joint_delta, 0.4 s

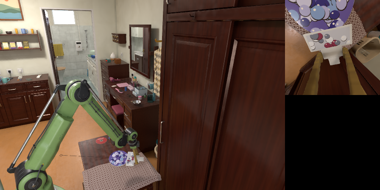R joints 32 37 150 0 77 -139, 626 -363 790, 17 -11 -98, 95 29 14, 71. Torso joints 220. Camera -425 -784 1782, 88 31 -37, 34 -94 0

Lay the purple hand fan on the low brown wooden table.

R465611574442534460492
